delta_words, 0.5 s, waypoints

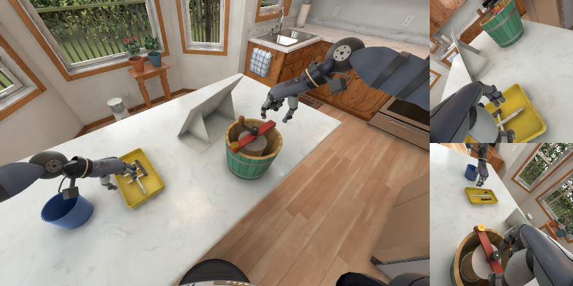R 199 334 416, 0 100 0, -96 0 28, 33, tips 15 13 124, 15 80 125, 6 44 74, -10 40 66, -21 39 59. L -342 540 289, 0 100 0, -77 0 -63, 53, tips 15 -13 124, 24 -81 125, 6 -80 125, -10 -40 66, -21 -39 59. Base. Head -2 48. Camera 665, 0 74 67, 100 0 0

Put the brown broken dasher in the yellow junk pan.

done
